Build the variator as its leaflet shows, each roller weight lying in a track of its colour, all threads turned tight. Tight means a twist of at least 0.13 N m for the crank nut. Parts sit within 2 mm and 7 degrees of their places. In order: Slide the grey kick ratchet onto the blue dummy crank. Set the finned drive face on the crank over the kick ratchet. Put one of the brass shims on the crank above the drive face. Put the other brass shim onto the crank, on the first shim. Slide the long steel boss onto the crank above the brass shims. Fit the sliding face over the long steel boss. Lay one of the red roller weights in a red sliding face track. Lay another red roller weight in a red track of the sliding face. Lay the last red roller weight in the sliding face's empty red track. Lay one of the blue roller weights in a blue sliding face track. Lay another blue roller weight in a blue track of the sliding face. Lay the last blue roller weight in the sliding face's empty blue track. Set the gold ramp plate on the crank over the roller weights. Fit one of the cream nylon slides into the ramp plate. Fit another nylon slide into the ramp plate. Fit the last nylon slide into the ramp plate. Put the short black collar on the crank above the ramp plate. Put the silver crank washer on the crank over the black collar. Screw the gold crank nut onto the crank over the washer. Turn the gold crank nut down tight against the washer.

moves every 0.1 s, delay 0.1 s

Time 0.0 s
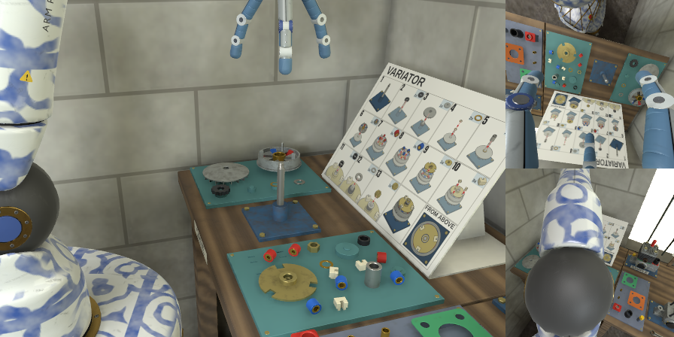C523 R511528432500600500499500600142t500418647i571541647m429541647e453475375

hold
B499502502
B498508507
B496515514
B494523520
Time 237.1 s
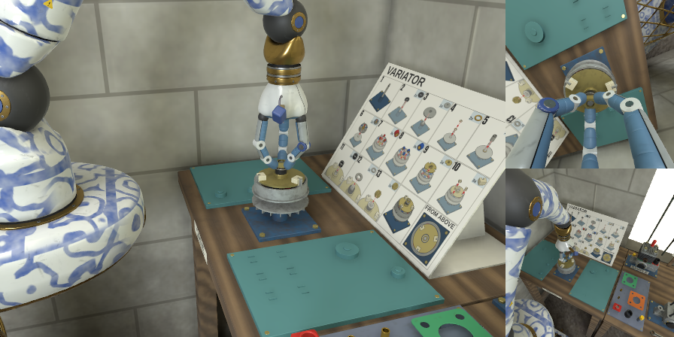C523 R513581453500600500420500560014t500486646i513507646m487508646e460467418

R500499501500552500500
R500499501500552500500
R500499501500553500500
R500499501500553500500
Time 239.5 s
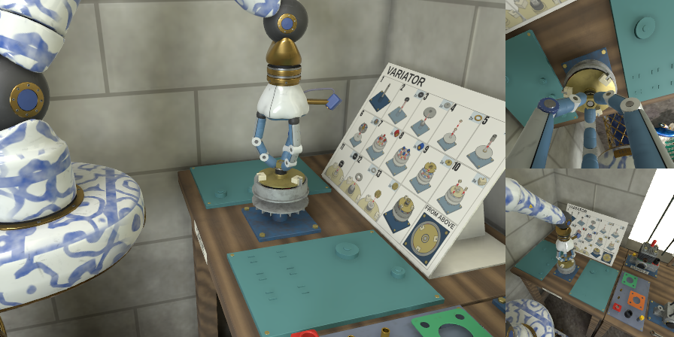C523 R513581454500600500446500416014t500486646i513507646m487508646e447470448

hold
hold
Rt500509496i488494494m510492494
Rt500503498i496498498m504497498
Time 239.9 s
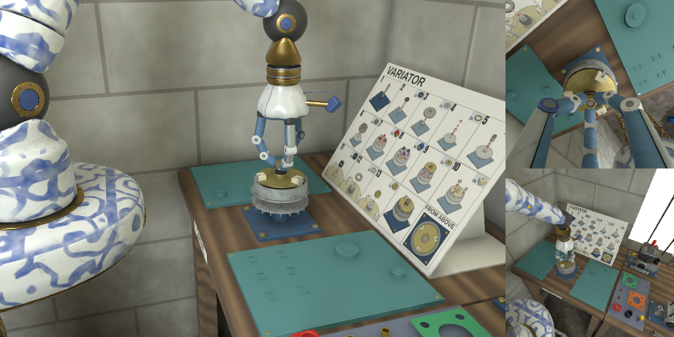C523 R513581454500600500430500429014t500486646i514507646m487508646e446471449

Rt500499500i501500500m499500500
Rt500499500i501501500m499501500
Rt500499500i501501500m498501500
R500500500t500498500i501501500m498501500
Rt500497500i502502500m497502500
Rm498501500
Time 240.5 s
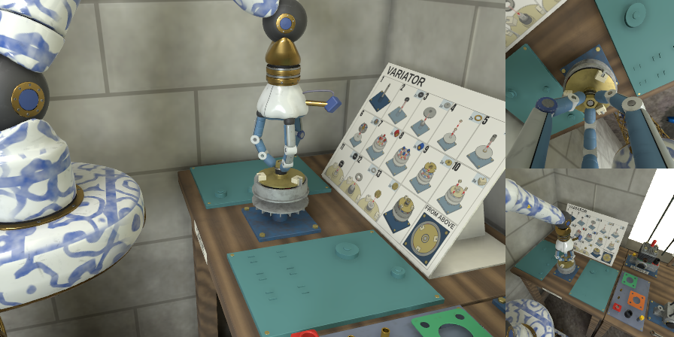C523 R513581454500600500431500428020t500483647i516509646m485509646e446471449

Rt500497500
Rm499500500
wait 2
R500500500500497500500
R500500500500484500500
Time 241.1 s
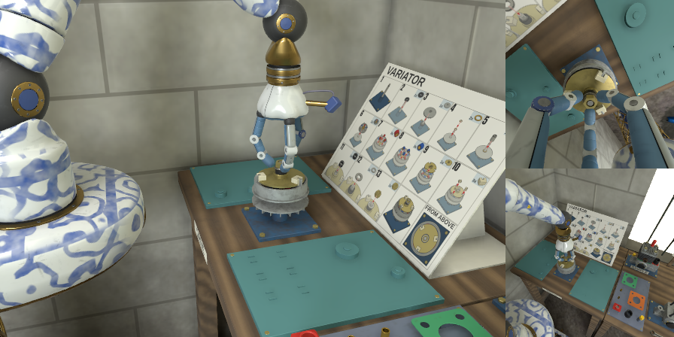C523 R513581454500600500431500428025t500479647i518510646m483510646e446471449

R500499500500470500500m499500501
R500499499500458500500
R500499500500451500500
R500500500500448500500
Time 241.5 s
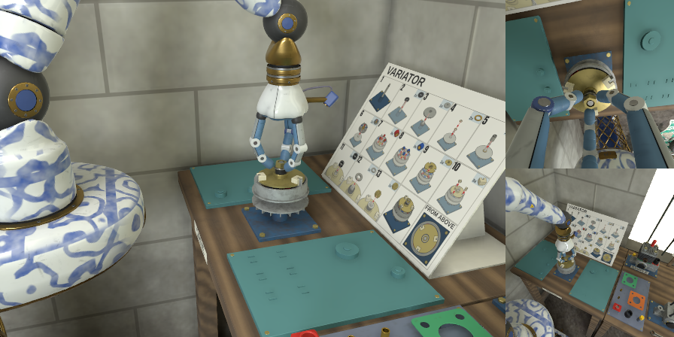C523 R513581454500600500473500404026t500479647i518510646m482510647e448469446

R500500500500447500500
R500499499500447500500
R500499499501448500500
R500499500501448500500
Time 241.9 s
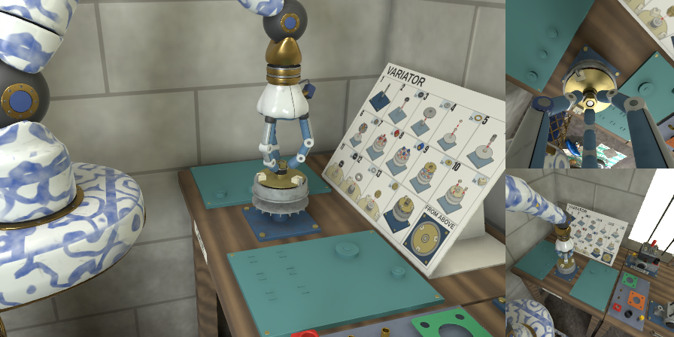C523 R513581454500600499540499408026t500479647i518510646m482510647e450468440

R500500500500447500500
R500500500500447500500
R500500500500448500500
R500499500501448500500
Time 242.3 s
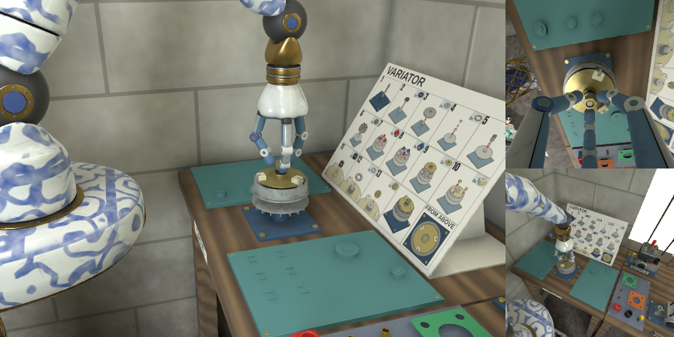C523 R513581454500600499596500472026t500479647i518510646m482510647e452467435

R500499500501448500500
R500500500500448500500
R500500500500447500500
R500500500500447500500
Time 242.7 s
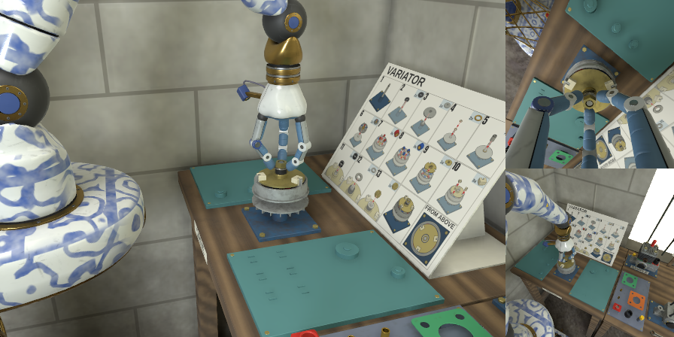C523 R513581454500600500592500538026t500479647i518510646m482510647e454466430

R500500499500448500500
R500500500500448500500
R500500500500447500500
R500499500500447500500
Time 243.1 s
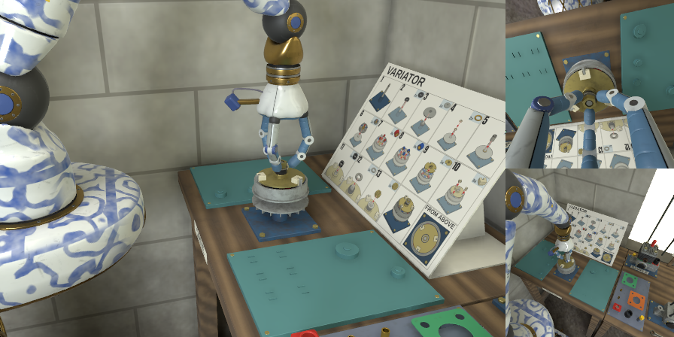C523 R513581454500600500530500595026t500479647i518510646m482510647e456466425

R500499499500448500500
R500500499500448500500
R500500500500447500500
R500500500500447500500
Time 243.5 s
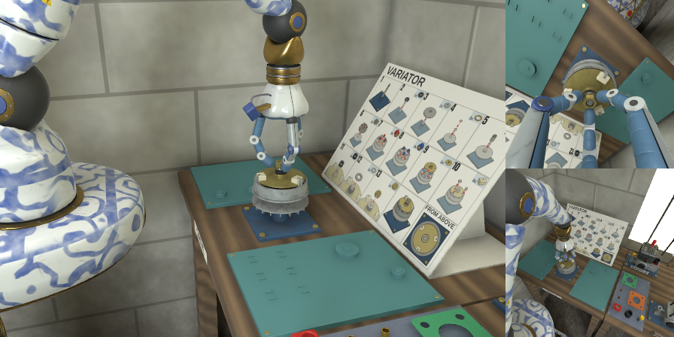C523 R513581454500600500454500589026t500479647i518510646m482510647e458466421

R500500500500449500500
R500500500500454500500
R500499500500462500500
R500499500500477500500
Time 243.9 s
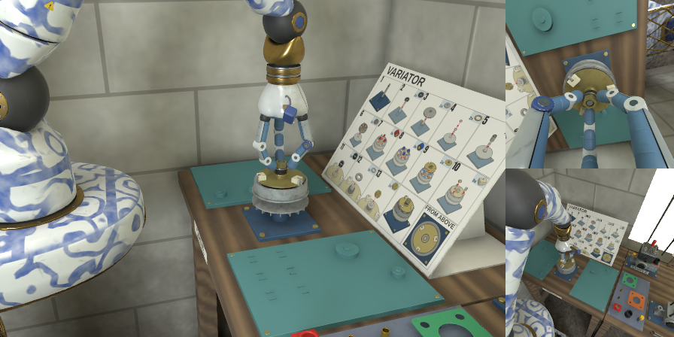C523 R513581454500600500407500537026t500479647i518510646m482510647e461467416

hold
R500500500
hold
Rt500503500i498499500m503498500
Rt500505500i496498500m505497500
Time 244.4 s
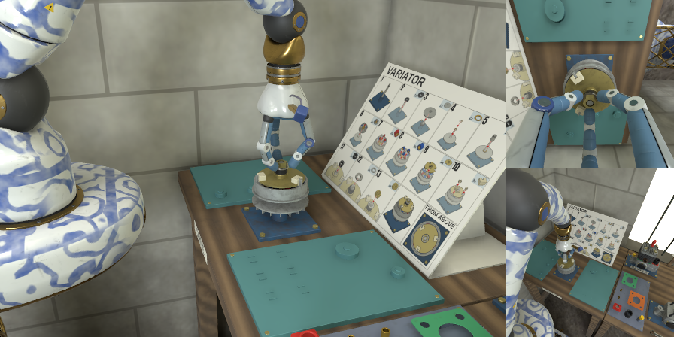C523 R513581454500600500403500524026t500479647i518510646m482510647e462468415

Rt500505500m505497499
Rt500505500i496498500m506497499
Rt500501500i496498500m501500500
Rt500504498i495497498m506497497
Rt500513493i485491491m517490490
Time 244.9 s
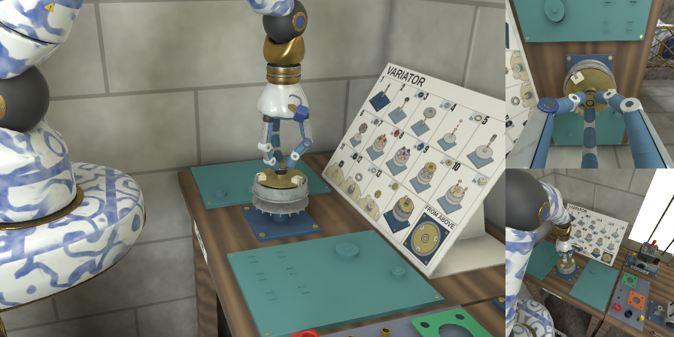C523 R513581454500600500403500524016t500484647i514508647m486508647e462468415

Rt500518490i480488486m522487485
R500500500500502500500m521488486
R500499500500515500500t500516492m520488487
R500499500500530500500
R500499500500541500500i481490488
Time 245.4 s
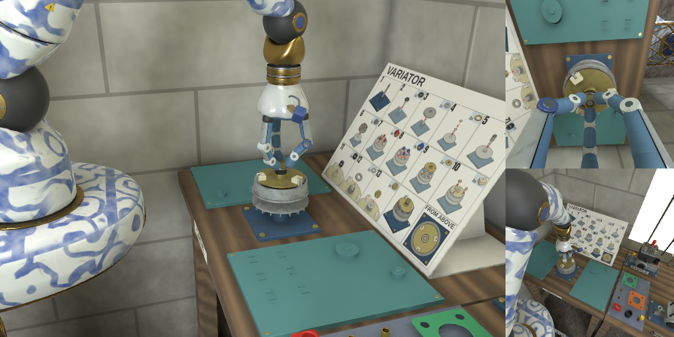C523 R513581454500600500405500533013t500486646i513507646m487507646e461468415

R500499500500548500500t500517491i479489487m521487486
R500499500500550500500t500519489i477488484m524486483e492497514
R500499500500551500500t500521488i474486482m526484481
R500499500500551500500t500522487i473485480m527484479
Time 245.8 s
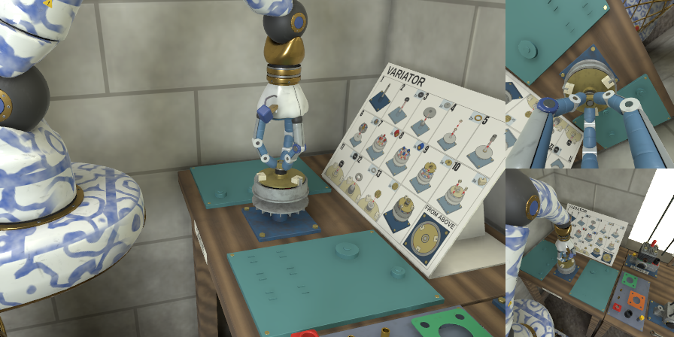C523 R513581453500600500446500584013t500486646i513507646m487507646e459467420

R500499500500550500500
R500499501500551500500
R500499501500549500500
R500499501500540500500
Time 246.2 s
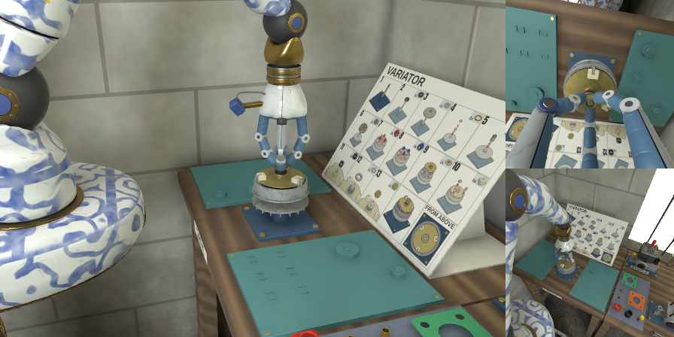C523 R513581453500600500518500598013t500486646i513507646m488508646e457466425

R500499501500530500500
R500499501500521500500i472487480m525482480
R500499501500515500500
R500499501500512500500
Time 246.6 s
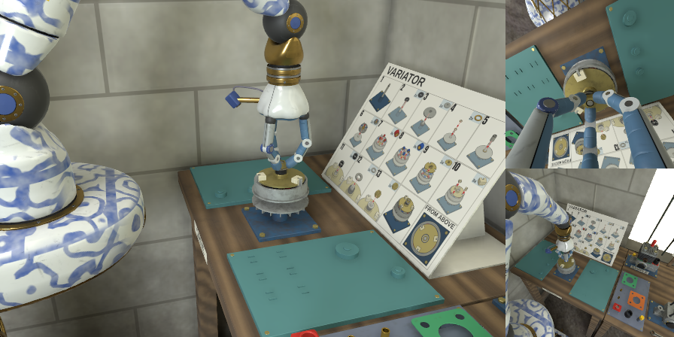C523 R513581453500600500561500579013t500486646i514506646m488508646e455466427

R500499501500511500500
R500499501500511500500
R500499501500511500500
R500499501500511500500i471489480m524481481
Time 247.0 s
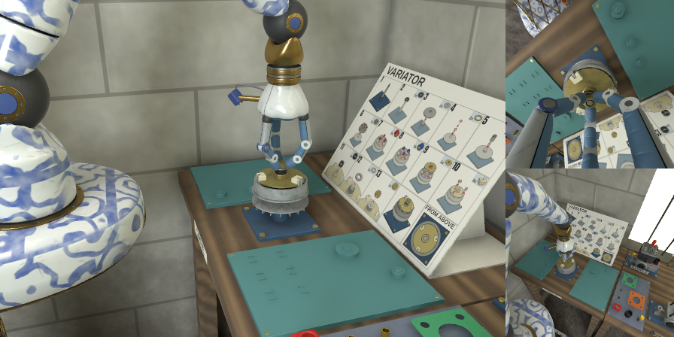C523 R513581453500600500574500567013t500486646i514505646m489508646e455466428

R500499501500510500500
R500499501500506500500i469491480m523479481
hold
Ri469491479m522477480
